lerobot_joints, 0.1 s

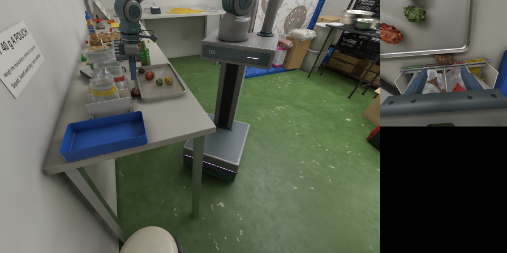R joints 43 41 10 107 -19 26 28, 491 -307 925, 10 -10 -99, 74 68 0, 72. Torso joints 602. Base. Camera 1029 191 1236, -69 -30 -66, -40 92 0
{"j1.pos": 42.6, "j2.pos": 40.7, "j3.pos": 10.0, "j4.pos": 106.5, "j5.pos": -18.5, "j6.pos": 26.2, "j7.pos": 28.2, "grip.pos": 65, "t1.pos": 602.3, "forward.pos": 0.0, "left.pos": 0.0, "turn_left.pos": 0.0}

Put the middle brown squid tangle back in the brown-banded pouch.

{"j1.pos": 40.3, "j2.pos": 44.7, "j3.pos": 7.6, "j4.pos": 105.7, "j5.pos": -18.1, "j6.pos": 22.7, "j7.pos": 33.1, "grip.pos": 65, "t1.pos": 601.6, "forward.pos": 0.0, "left.pos": 0.0, "turn_left.pos": 0.0}
